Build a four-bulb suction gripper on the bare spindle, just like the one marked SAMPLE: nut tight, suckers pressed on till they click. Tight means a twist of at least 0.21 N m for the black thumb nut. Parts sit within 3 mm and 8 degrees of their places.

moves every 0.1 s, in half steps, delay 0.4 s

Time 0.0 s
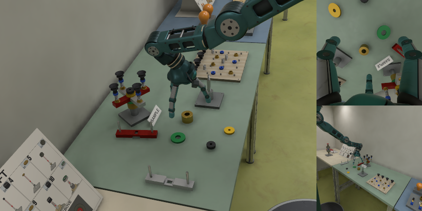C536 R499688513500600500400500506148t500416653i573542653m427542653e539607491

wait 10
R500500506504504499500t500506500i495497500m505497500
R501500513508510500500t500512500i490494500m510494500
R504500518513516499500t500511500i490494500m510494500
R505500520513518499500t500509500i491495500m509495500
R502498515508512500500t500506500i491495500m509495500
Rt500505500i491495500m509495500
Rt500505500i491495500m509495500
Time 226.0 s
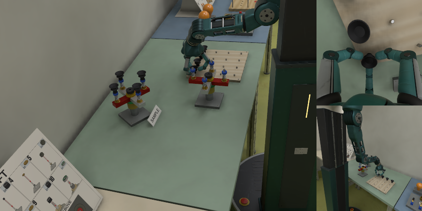C536 R513713603500600500545500411032t500476636i521512636m479512636e583637573

Rt500504500i500500499m499500500
Rt500500499i497499498m502499498
Rm503498498
Rt500501499i496498498m504498498
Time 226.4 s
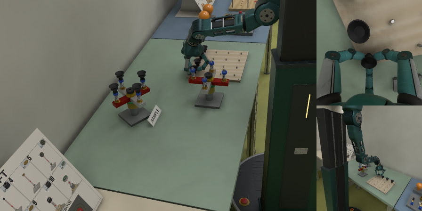C536 R513713603500600500545500411024t500479636i517510637m483510636e583637573

hold
Ri497498499
R500500500
hold
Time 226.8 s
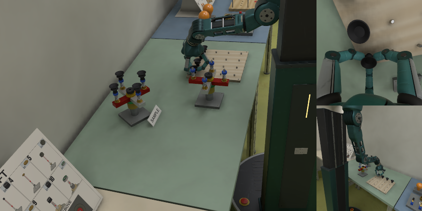C536 R513713603500600500545500411023t500479636i517510636m484510636e583637573

hold
R500486500
R500468500
R503448497500498500500
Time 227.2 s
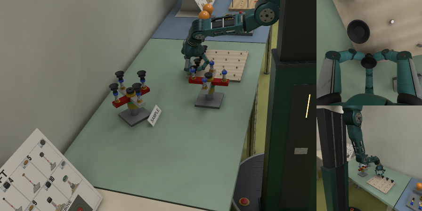C536 R513713603500600500545500411022t500480636i516509636m484509636e583637573

R504432491
R510420478500494500500
R516416463500490500500
R526420449500486500500
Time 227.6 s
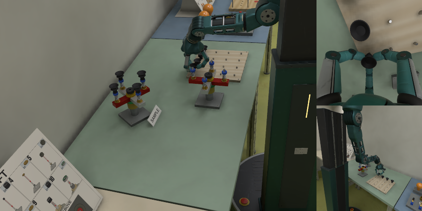C536 R513709603500600500545500411022t500480636i516509637m484509636e584638572

R529426439498484499500
R533432432499480498500
R534438426499480498500
R535446422499480498500
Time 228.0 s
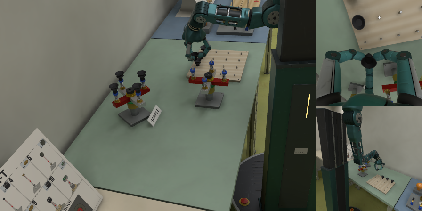C536 R516692597499600501550501413022t500480636i516509637m484509636e589639570

R535452422499478498500
R534462428501480498500
R529472437500484500500
R520488456498488499500
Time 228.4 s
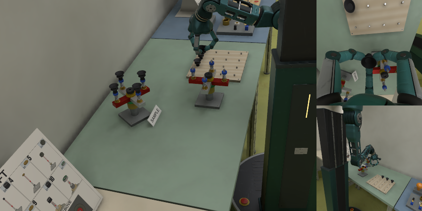C536 R522678583499600500561501421022t500480636i516509637m484509636e595641567

R513502474499492498500
R506504487
R501502496t500502499m502499500
R500500500498500499500
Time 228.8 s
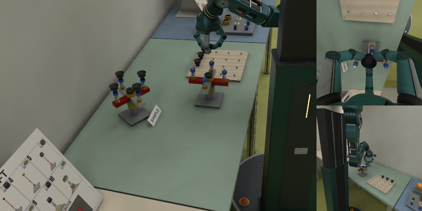C536 R529670568499600501571501430022t500480636i516509637m484509636e600642564

hold
R500500500
R500502500
R498510499
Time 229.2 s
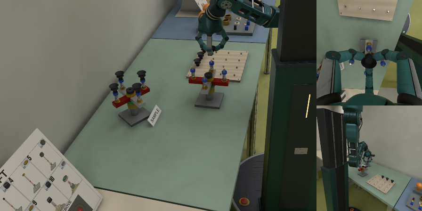C536 R530671566500600500573500432022t500480636i516509637m484509636e601642564

R498520499
R498528499
R500530500
R502522501
R500514500
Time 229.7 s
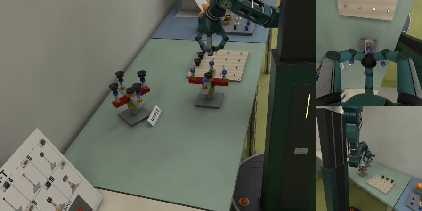C536 R530672566500600500573500432022t500480636i516509637m484509637e601642564

R500510500
R500510500t500501499m503498498
hold
hold
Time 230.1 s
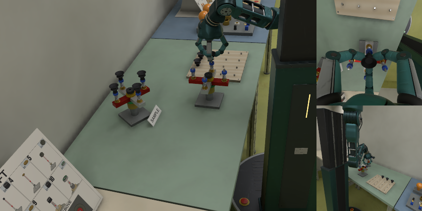C536 R530677566500600500573500432022t500480636i516509637m484509637e603642565

hold
hold
R500504500t500504498i494496496m506496496
R500510500t500508496i489494493m510493493
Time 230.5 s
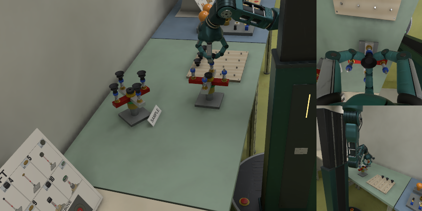C536 R530679566500600500573500432022t500479636i516509637m484509637e604642565

R500514500t500510494i486492490m513492490
R500516500m513492491
R500520500500500500500
R501522498i487492492m512492493
R501522498m513493492
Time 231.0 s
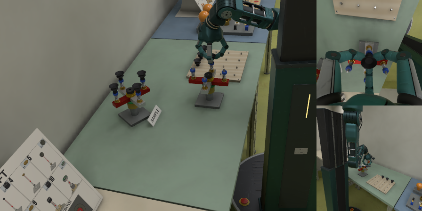C536 R530680566500600500573500432021t500480636i516509636m484509636e604642565

hold
R500512500
R500502500
R500496500
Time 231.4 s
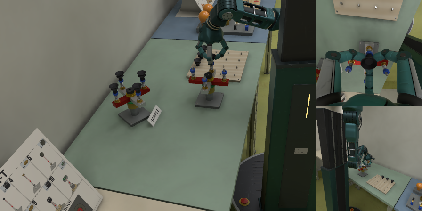C536 R530680566499600500573501432020t500481634i516509634m485509634e605642565

R500492500
hold
hold
hold
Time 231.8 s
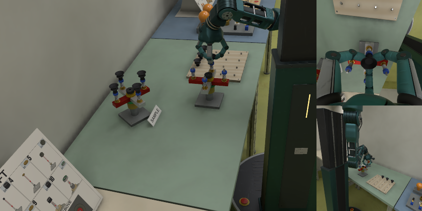C536 R530680566499600500573500432020t500481635i515509635m485509635e605642565

R500496500500502500500t500505497i493496495m507496495
R500498500500506500500t500500499i499500500m501500500
R500500500500506500500t500499500i501500500m499500500
R500502500500506500500t500498500i501501500m499501500
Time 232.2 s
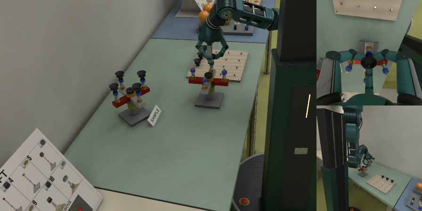C536 R530680566500600500573500432020t500481636i515509636m485509636e604642565

R500502500500506500500t500498499i501501499m499501499
Rt500498499i502501499m498501499
R500500500500502500500t500492500i508505500m492505500
R500496500500502500500t500491501i510506500m490506500
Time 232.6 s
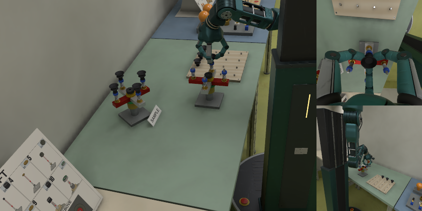C536 R530680566500600500571500429023t500479636i517510637m483510636e604642565

R501482498500502500500m492505501
R499468504500502500500
R493462525500506500500
R488470553501514498500
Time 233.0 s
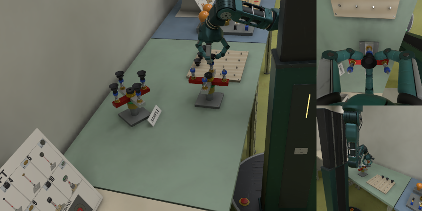C536 R530680566500600500569500427034t500473635i522513636m479512636e604642565

R481492580501520498500
R478516600500524500500
R476534605500526500500
R477542603502526501500
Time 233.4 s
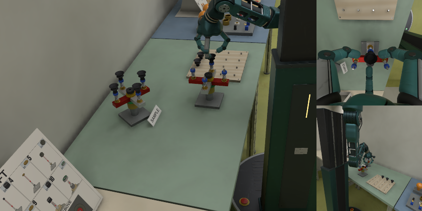C536 R529673569499600500566500425047t500468636i528516636m473516636e601642564

R478548600502524501500
R478552598502524501500
R478560591502522501500
R480568584501522502500
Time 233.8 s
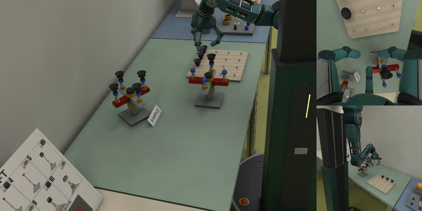C536 R524677590501600499552499414047t500468636i528516636m473516636e596641567

R484574566501518502500
R489574549504512501500
R493562525504506501500
R498544508
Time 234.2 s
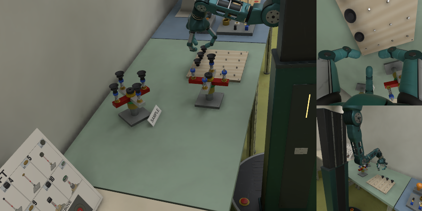C536 R520689610501600499536499407047t500468636i528516636m473516636e589639573

R500524500
hold
hold
hold
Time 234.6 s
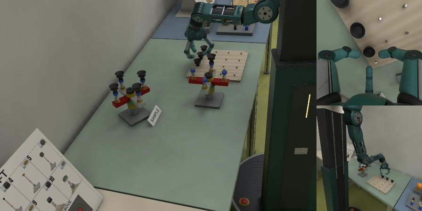C536 R518703619500600499529499404047t500468636i528516636m473516636e584637577

R500514500t500502500i498499500m502499500
R500526500t500504500i496498500m504498500
R500532500m504498500
R500534500t500505500i496498500m504498500
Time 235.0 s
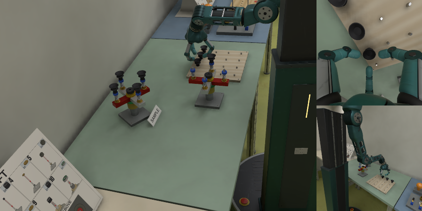C536 R518705619500600500529500404047t500468636i528516636m473516636e584637577

R500526500t500504500i496498500m504498500
R500516500t500504500i496498500m504498500
Rt500503500i496498500m504498500
Rt500503500i496498500m504497500
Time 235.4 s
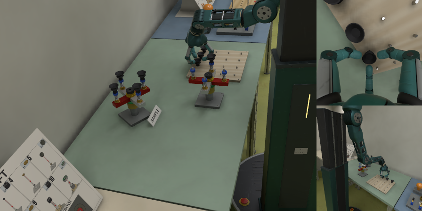C536 R518710619500600500529500404039t500472636i525514636m476514636e583637577

Rt500503500i496498500m504497500
Rt500503500i496498500m504497500
Rt500503500i496498500m504497500
Rt500499500i499500500m501499499
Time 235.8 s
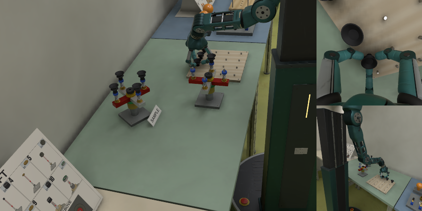C536 R518713619500600500529500404029t500477636i520512636m481511636e582637578

Rt500500498i498499498m503498497
hold
Rt500501499m502499498
hold
Rm502499499
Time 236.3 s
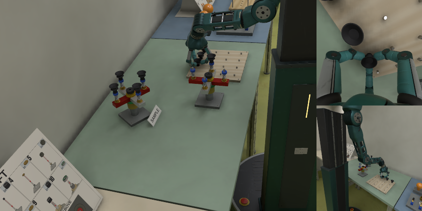C536 R518713619500600500529500404023t500479637i518510637m484509637e582637578

hold
hold
R500484500
R500464500
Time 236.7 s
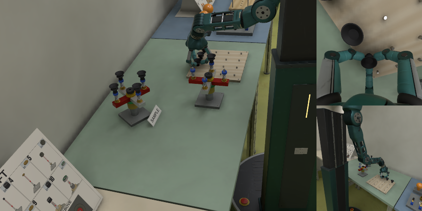C536 R518714619500600500529500404023t500479635i517510636m484509636e582637578

R500442492
R499426479500496500500
R497420458500490500500
R494420436498486499500i498498499
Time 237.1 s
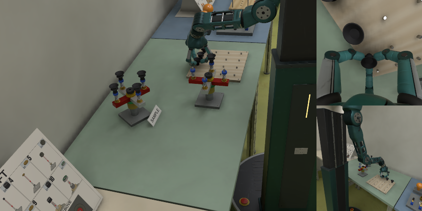C536 R518711619500600500529500404023t500479636i517510636m484509636e582637578

R492428419499484498500i498498499
R490436413501484498500i498498499
R490444406499482498500i499498499
R488450404498480499500i499498499
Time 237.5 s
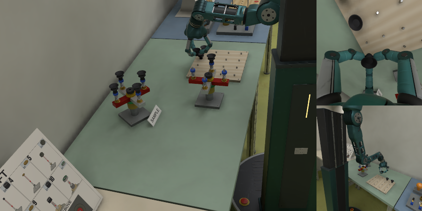C536 R518696613499600501533501406023t500479636i517510636m484509636e586638575

R489454402498480499500i499498499
R490458398498480499500i499498499
R488462397498480499500i499498499m501498499
R488466397498480499500i499498499m501498499
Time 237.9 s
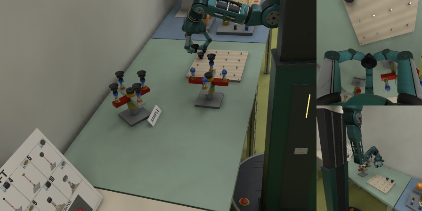C536 R515682594500600500545501411023t500479636i517510636m484509636e587639570

R488472404499482498500i499498499m501498499
R491480417500484500500i499498499m501498499
R495494443500488500500i499498499m501498499
R497504466498492499500i499498499m501498499
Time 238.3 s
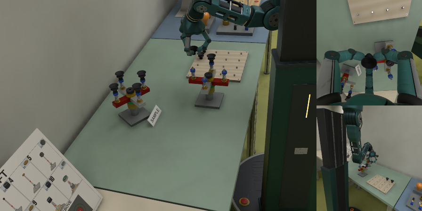C536 R513673572499600500558501418023t500479636i517510636m484509636e585639564

R498506485i499498499m501498499
R499502496i499498499m501498499
Ri499498499m501498499
Ri499498499m501498500
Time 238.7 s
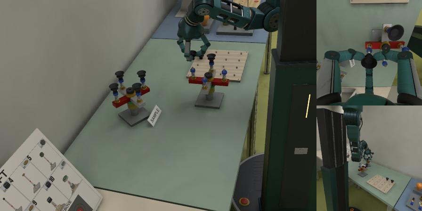C536 R511670557500600501566501425023t500479636i517510636m484509636e582637559

R500502500i499498499m501498500
R500510500i499498499m501498499
R499520502i499498499m501498499
R499526502i499498499m501498499
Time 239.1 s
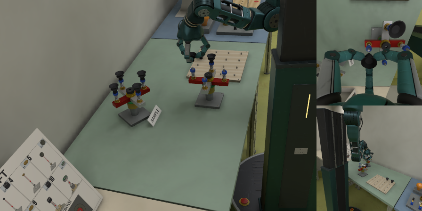C536 R510671556500600500567500425023t500479636i517510636m484509636e582637558

R499528502i499498499m501498499
R500522500i499498499m501498499
R500516500i499498499m501498499
R500510500i499498499m501498499
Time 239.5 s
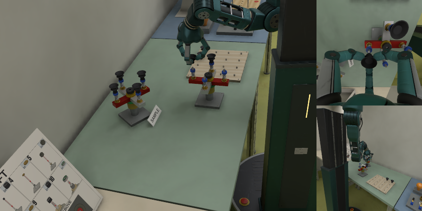C536 R510674556500600500567500425023t500479636i517510636m484509636e582637558

R500508500i499498499m501498499
R500506500i499498499m501498499
Ri499498499m501498499
Ri499498499m501498499
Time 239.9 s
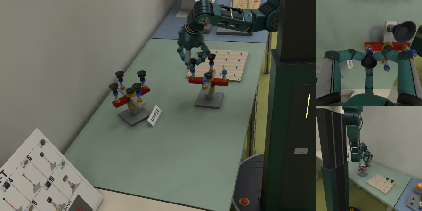C536 R510678556500600500567500425023t500479636i517510636m484509636e583638559

Ri499498499m501498499
Rt500502500i498497498m502497498
R500504500t500505498i493494495m507494495
R500510500t500508496i489492492m511491492
R500512500t500508495i488491491m512491491
R502514501i489492492m511491492
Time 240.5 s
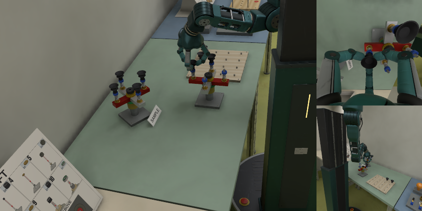C536 R510679556500600500567500425023t500479636i517510636m484509636e584638559

R502518501i489492492m511492492
R502522501t500507497i489492494m511492493
Ri489492494m511492493
hold
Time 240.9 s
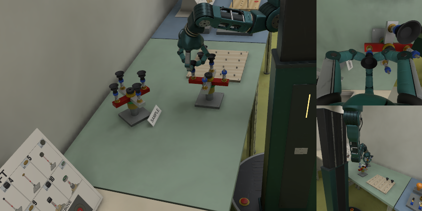C536 R510680556499600500567500425020t500481635i516509634m485509635e584638559

R501510502
R502502501
R500496500
R499492502t500508496m512493492
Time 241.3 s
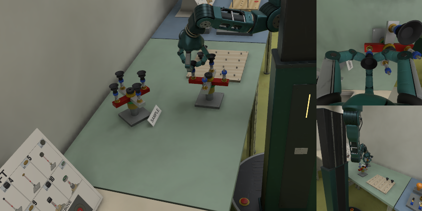C536 R510681556499600500567501425020t500481634i516509633m485509634e584638559

R499492502
hold
hold
R500496500500498500500t500504497i494496496m507496496
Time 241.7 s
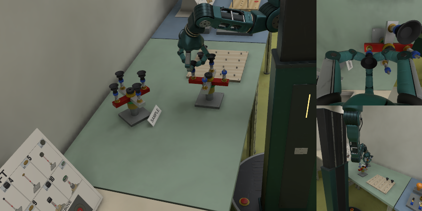C536 R510680556500600500567500425020t500481635i516509635m485509635e584638559

R500498500500494500500t500500499i499500500m501500500
R500500500500494500500t500499500i501500500m499500500
R500500500500494500500t500499500i501501500m499501500
R502502501500494500500t500498500i501501499m498501499
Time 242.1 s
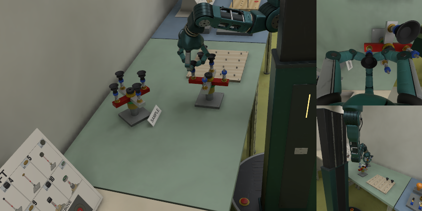C536 R510680556500600500567500426020t500481636i516509635m485509636e584638559

Rt500497499i502501499m498501499
R500500500500496500500t500491500i507504500m492505500
R500496500t500491501i509505501m490506501
R502482501
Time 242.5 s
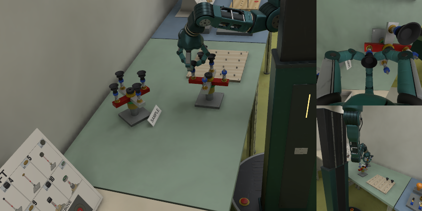C536 R510680556500600500570500429024t500479636i518510636m483510637e584638559

R501466502
R501448511500502500500
R503440528500504500500
R507454558500510500500
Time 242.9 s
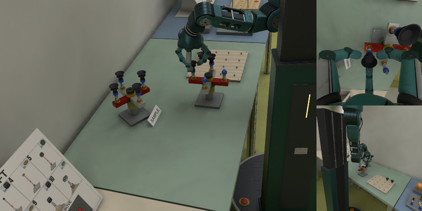C536 R510679556500600500572500430042t500470636i525514636m475514637e585638559

R514476588500516500500
R516498602501520498500
R516512604501520498500
R516524604500518500500
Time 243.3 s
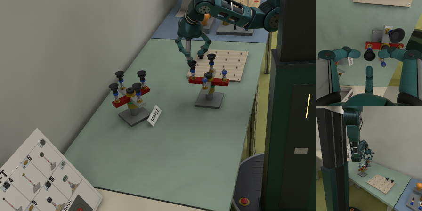C536 R511668560499600500570500429047t500468637i527516637m472516637e583638560

R515530599502518501500
R516534597502518501500
R516538597502518501500
R516542597502518501500
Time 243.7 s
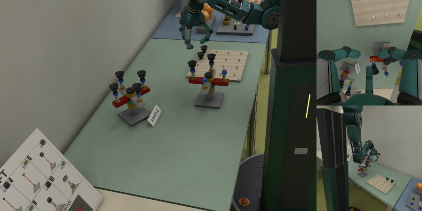C536 R514668581500600499559500420047t500468637i527516637m472516637e584638566

R514546595502518501500
R513550590502518501500
R512554588502516501500
R512560586502516501500
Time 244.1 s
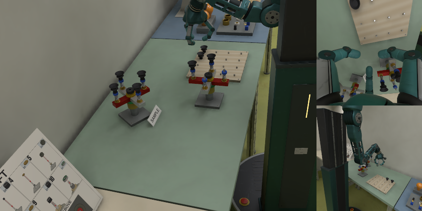C536 R518676602500600499548500412047t500468637i527516637m472516637e587639571

R510564579502514501500
R508566562502512501500
R507564545502508501500
R502552523501506502500
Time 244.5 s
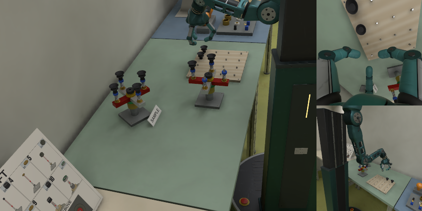C536 R521687622500600499537499407047t500468637i527516637m472516637e587638577

R500538508
R500520500502500501500
hold
hold
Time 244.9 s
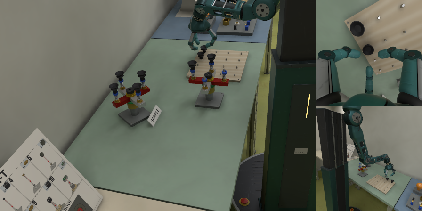C536 R524701634501600499529499404047t500468637i527516637m472516637e584637582

hold
R500514500t500502500i497499500m502499500
R500526500t500504500i496497500m504498500
R500534500m505497500
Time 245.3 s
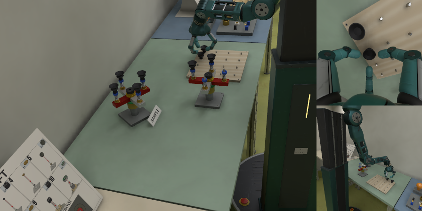C536 R523705634500600500529500404047t500468637i527516637m472516637e584636583

R500534500t500505500i496497500m505497500
R500526500t500505500i496497500m505497500
R500514500i496497500m505497500
R500506500t500503500i496497500m505497500
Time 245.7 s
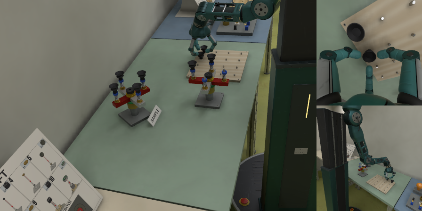C536 R523708634500600500529500404041t500471637i525514637m475515637e583636583

Rt500503500i496497500m505497500
Rt500503500i496497500m505497500
Rt500504500i500500499m501500500
Rt500504500m500500499
